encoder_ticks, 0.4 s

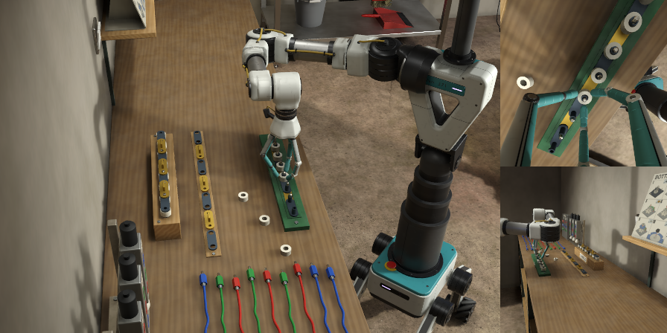R joints 83 75 -69 117 -89 99 86, 420 -313 47, 0 0 -100, -71 71 0, 29, tips 0 -19 199, 19 11 200, -18 11 199. Torso joints 275. Base. Camera 1627 476 1185, -63 -48 -61, -60 80 0
2991,2907,1262,3384,1032,3171,3031,29,0,-19,199,19,11,200,-18,11,199,275,0,0,2048

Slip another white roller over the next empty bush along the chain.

3056,2863,1247,3260,1038,3216,2953,41,0,-27,199,24,13,200,-23,13,199,274,0,0,2048
